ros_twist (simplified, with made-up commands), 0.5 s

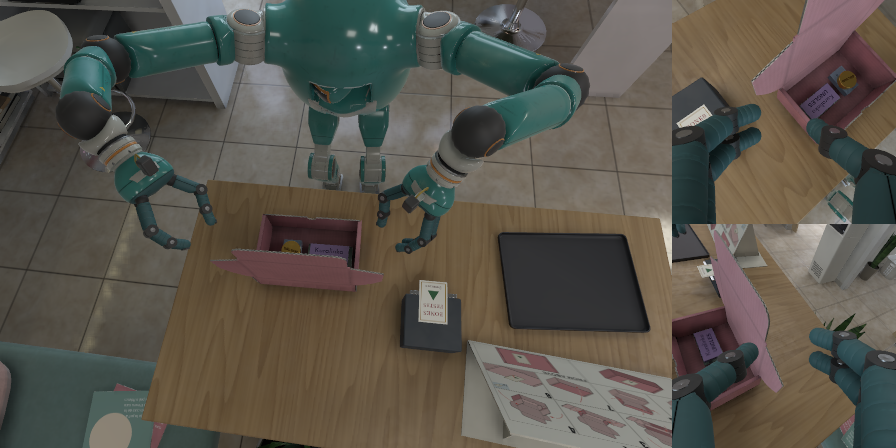R 648 -201 314, 54 63 -56, 83 -49 26, 44, tips 0 -31 145, 12 30 147, -12 30 146. L 604 141 244, 36 -42 -83, -68 -73 7, 39, tips 0 29 145, 12 -28 147, -12 -28 147. Base. Camera 846 89 891, -36 -8 -93, -8 100 -5

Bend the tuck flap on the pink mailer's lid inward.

right_twist: {linear: {x: 0.024, y: 0.132, z: -0.010}, angular: {x: -0.01, y: -0.09, z: 0.16}}
right_gripper: {position: 0.044}
right_thumb: {thumb_x: 0.000, thumb_y: 0.000, thumb_z: 0.000}
right_index: {index_x: 0.000, index_y: 0.000, index_z: 0.000}
right_middle: {middle_x: 0.000, middle_y: 0.000, middle_z: 0.000}
left_twist: {linear: {x: 0.087, y: -0.012, z: -0.092}, angular: {x: 0.03, y: -0.12, z: -0.30}}
left_gripper: {position: 0.040}
left_thumb: {thumb_x: 0.000, thumb_y: 0.000, thumb_z: 0.000}
left_index: {index_x: 0.000, index_y: 0.000, index_z: 0.000}
left_middle: {middle_x: 0.000, middle_y: 0.000, middle_z: 0.000}
cmd_vel: {linear: {x: 0.000, y: 0.000}, angular: {z: 0.000}}
